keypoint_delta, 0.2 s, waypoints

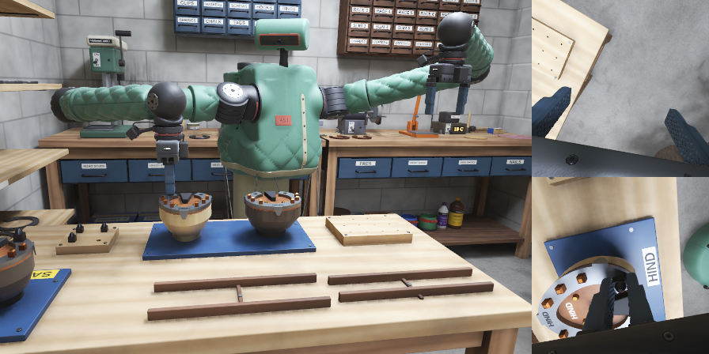R -226 251 890, 0 100 0, -18 0 98, 16. L 496 57 1061, 0 100 0, 90 0 43, 110. Base. Camera 1198, 1 24 97, 100 -2 0

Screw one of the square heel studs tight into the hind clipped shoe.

R500500499502500490498500513 L500500500 B500500500
